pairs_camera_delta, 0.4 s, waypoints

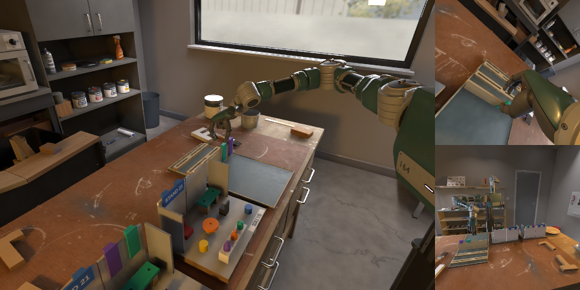R 12 -28 1058, 0 86 51, -88 -25 41, 30, tips 15 25 125, 24 69 125, 6 69 126, -10 40 66, -21 39 59. Base. Camera 656, 2 -87 -49

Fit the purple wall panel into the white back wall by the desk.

position x=+43 y=-25 z=+102 rotation rx=-1.5 ry=-0.4 rz=+1.5 grip=+1 thumb thumb_x=+0 thumb_y=+0 thumb_z=+0 index index_x=+0 index_y=+0 index_z=+0 middle middle_x=+0 middle_y=+0 middle_z=+0 ring ring_x=+0 ring_y=+0 ring_z=+0 little little_x=+0 little_y=+0 little_z=+0 | base forward=+0 left=+0 turn_left=+0.0
